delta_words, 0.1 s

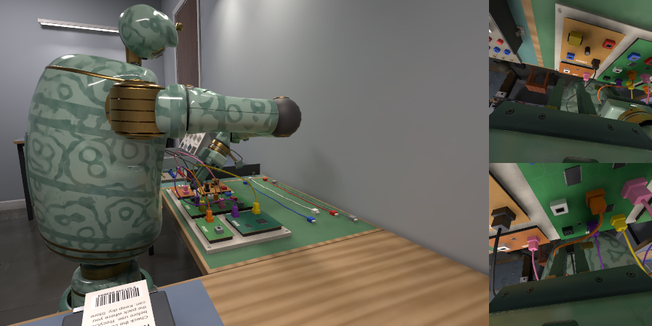R -156 242 871, -56 79 -27, 43 0 -90, 15. L -119 175 1050, -55 79 -26, 42 0 -91, 25. Base. Camera 1121, 0 20 98, 100 -1 0

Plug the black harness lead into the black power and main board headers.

R right 1 down 11 near 1 tipaway 0 close 15 L left 1 up 1 away 3 tipaway 0 B500500500
